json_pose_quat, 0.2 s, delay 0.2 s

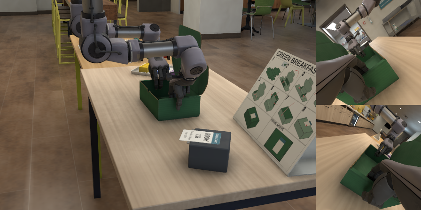R 332 -118 858, 0 6 -100, 0 100 6, 24, tips 14 28 123, 22 66 125, 5 67 124, -12 41 60, -27 39 53. L 328 126 854, 0 -27 -96, 0 96 -27, 25, tips 15 -26 124, 22 -65 125, 5 -65 125, -12 -42 59, -27 -39 54. Base. Camera -104 -1343 1345, 27 90 -35, 96 -28 1
{"right": {"position": [0.332, -0.118, 0.858], "rotation": [0.000, -0.002, 1.000, 0.030], "gripper": 0.024, "thumb": [0.014, 0.028, 0.123], "index": [0.022, 0.066, 0.125], "middle": [0.005, 0.067, 0.124], "ring": [-0.012, 0.041, 0.060], "little": [-0.027, 0.039, 0.053]}, "left": {"position": [0.328, 0.126, 0.854], "rotation": [0.001, -0.001, 0.990, -0.138], "gripper": 0.025, "thumb": [0.015, -0.026, 0.124], "index": [0.022, -0.065, 0.125], "middle": [0.005, -0.065, 0.125], "ring": [-0.012, -0.042, 0.059], "little": [-0.027, -0.039, 0.054]}, "base": [0.000, 0.000, 0.000]}

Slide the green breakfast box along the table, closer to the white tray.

{"right": {"position": [0.332, -0.119, 0.858], "gripper": 0.034, "thumb": [0.015, 0.022, 0.124], "index": [0.023, 0.071, 0.125], "middle": [0.005, 0.071, 0.125], "ring": [-0.011, 0.040, 0.066], "little": [-0.027, 0.038, 0.058]}, "left": {"gripper": 0.034, "thumb": [0.015, -0.022, 0.125], "index": [0.023, -0.071, 0.126], "middle": [0.005, -0.072, 0.126], "ring": [-0.012, -0.042, 0.063], "little": [-0.027, -0.038, 0.059]}}
